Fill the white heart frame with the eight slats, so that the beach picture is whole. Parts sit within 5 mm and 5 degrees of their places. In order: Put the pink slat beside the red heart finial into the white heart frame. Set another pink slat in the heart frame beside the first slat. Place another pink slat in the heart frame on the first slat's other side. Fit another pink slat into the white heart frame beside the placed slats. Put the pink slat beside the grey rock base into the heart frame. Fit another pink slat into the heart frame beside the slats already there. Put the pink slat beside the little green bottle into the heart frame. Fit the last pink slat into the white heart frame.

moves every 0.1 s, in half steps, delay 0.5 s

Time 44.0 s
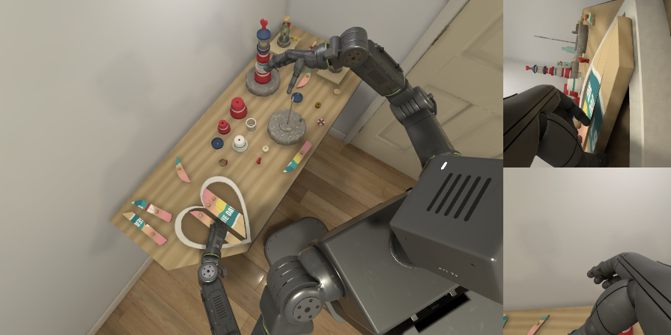C570 R515634366437562454436493577081t513490603i518589604m503590605r489590602l476588586e618652355 L459736271460575552445526421024t513486604i512435605m505464562r492466555l482467548e499677174

L503498500
L498496494
L497496492
hold
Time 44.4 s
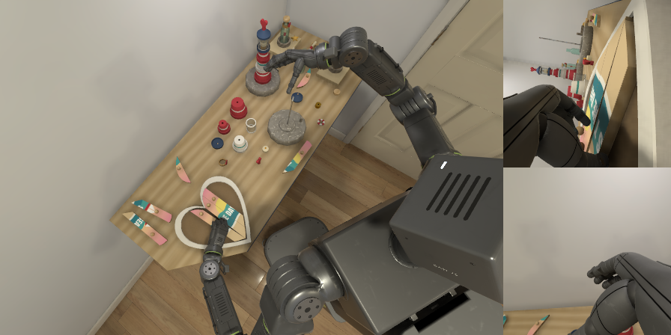C570 R514634366437562454436493577081t513490603i518589604m503590605r489590602l476588586e618652355 L460736274461574554445528421024t513486604i512435605m505464562r492466556l482467549e498679176

hold
hold
L500494497
L500476497
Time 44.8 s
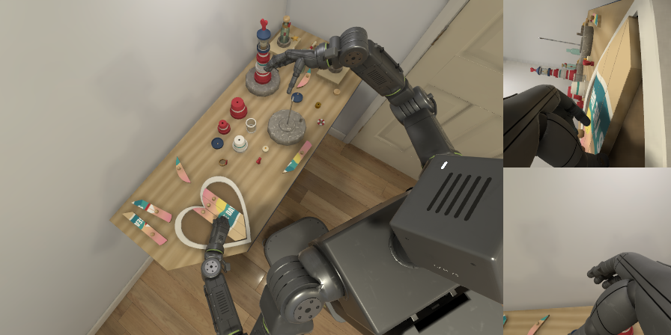C570 R514634366437562454436493577081t513490603i518589604m503590605r489590602l476588586e618652355 L461736275461574554445528421024t513486604i512435605m505464562r492466556l482467550e498679176

L500452500t500503500i500497500e475466483
L491420509503500500500t500505500i500495500e460450479
L478394521506500501500t500505500i500495500e444440484
L459382532e425434495
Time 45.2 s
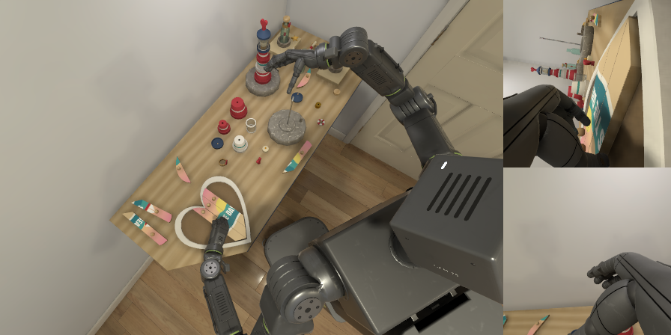C570 R514634366437562454436493577081t513490603i518589604m503590605r489590602l476588586e618652355 L460735274461574554445528421024t513486604i512435605m505464562r492466556l482467550e498678175

L447384539e419440507
L445400540500500500500e426454517
L451420535497500500500e441470521
L468446523e463484517
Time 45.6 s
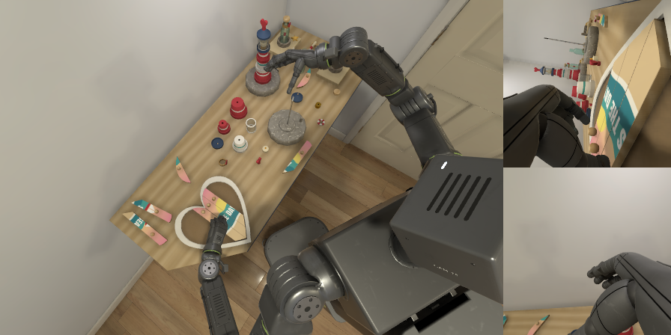C570 R514634366437562454436493577081t513490603i518589604m503590605r489590602l476588586e618652355 L460728275461574554445528421029t513489604i512432605m505464562r492466556l482467550e496674173

Le481494511
hold
hold
hold
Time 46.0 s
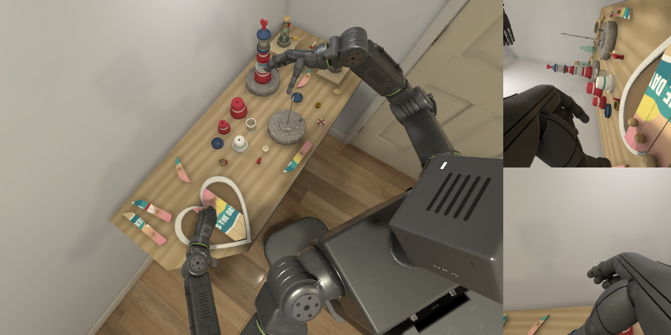C570 R514634366437562454436493577081t513490603i518589604m503590605r489590602l476588586e618652355 L451709281461574555445529422032t513491604i512430605m505464562r492466556l482467550e482663174

hold
B499501499
B495507496
B486519489
